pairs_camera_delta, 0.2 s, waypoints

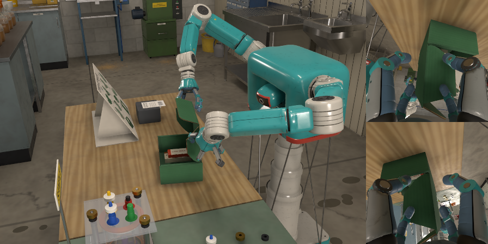R 31 -57 1535, 8 98 -18, 55 -19 -81, 71, tips 0 -43 123, 43 0 123, 0 42 123, -43 0 123. L 72 83 1241, -12 34 93, -43 83 -36, 72, tips 0 43 123, 43 0 123, 0 -42 123, -42 0 123. Base. Camera 777, -3 -90 -43

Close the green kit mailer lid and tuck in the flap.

R: position x=+0 y=+0 z=+0 rotation rx=+0.5 ry=+1.2 rz=-0.2 thumb thumb_x=+0 thumb_y=+1 thumb_z=+0 index index_x=-1 index_y=+0 index_z=+0 middle middle_x=+0 middle_y=+0 middle_z=+0 ring ring_x=+0 ring_y=+0 ring_z=+1 | L: position x=-1 y=+0 z=+0 rotation rx=+0.2 ry=-0.4 rz=-1.4 grip=+1 thumb thumb_x=+0 thumb_y=+0 thumb_z=+0 index index_x=+0 index_y=+0 index_z=+0 middle middle_x=+0 middle_y=+0 middle_z=-1 ring ring_x=-1 ring_y=+0 ring_z=+0
